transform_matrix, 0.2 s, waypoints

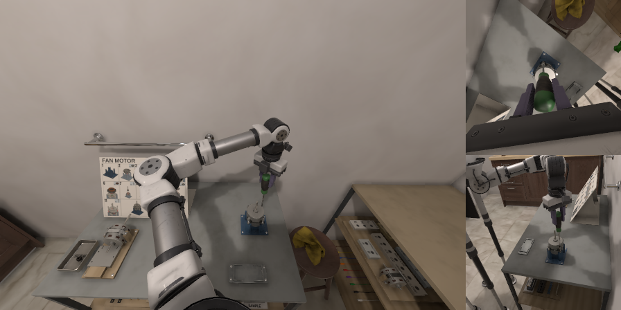R 651 -251 262, 0 0 -100, -84 -55 0, 32. Base. Camera 255 -20 707, 79 -19 -58, -23 -97 0
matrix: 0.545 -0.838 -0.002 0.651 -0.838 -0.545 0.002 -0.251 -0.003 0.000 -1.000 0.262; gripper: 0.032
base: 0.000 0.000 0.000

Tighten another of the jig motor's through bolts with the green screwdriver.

matrix: 0.545 -0.838 -0.002 0.651 -0.838 -0.545 0.002 -0.251 -0.003 0.000 -1.000 0.265; gripper: 0.022
